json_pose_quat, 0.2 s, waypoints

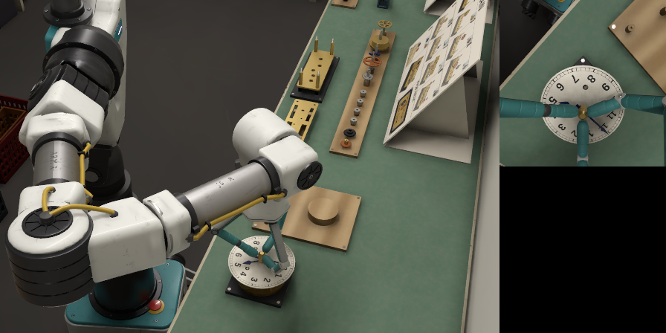R 379 -312 46, 0 0 -100, 100 2 0, 14, tips 0 -13 168, 11 6 167, -12 7 167. Camera 407 -1067 983, -5 73 -68, 100 7 0
{"arm": {"position": [0.379, -0.312, 0.046], "rotation": [0.001, 0.700, 0.714, -0.001], "gripper": 0.014, "thumb": [0.000, -0.013, 0.168], "index": [0.011, 0.006, 0.167], "middle": [-0.012, 0.007, 0.167]}}

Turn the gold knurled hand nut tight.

{"arm": {"position": [0.378, -0.312, 0.047], "rotation": [-0.001, 0.699, 0.715, 0.000], "gripper": 0.013}}
